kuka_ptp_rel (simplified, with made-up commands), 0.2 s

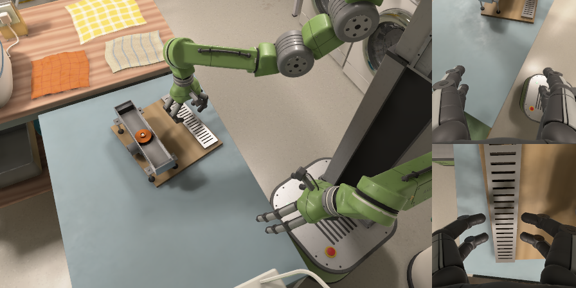R joints 35 -2 33 66 42 -121 5, 427 -438 44, 0 0 -100, 100 3 0, 54, tips 18 -36 135, 18 35 135, -18 35 135, -18 -35 135. L joints -7 -41 68 77 66 -105 58, 432 16 162, 19 -57 -80, -96 -27 -4, 126, tips 18 74 147, 18 -74 147, -18 -74 147, -18 74 147. Torso joints 724. Base. Camera 761 211 916, -32 -47 -82, -82 57 0

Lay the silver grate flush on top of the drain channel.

R: PTP_REL {A1 -0.06, A2 0.12, A3 -0.20, A4 -0.15, A5 -0.21, A6 0.37, A7 -0.15}
R: GRIP(54.8)
R: SET_thumb({thumb_x 0.0, thumb_y 1.1, thumb_z -1.3})
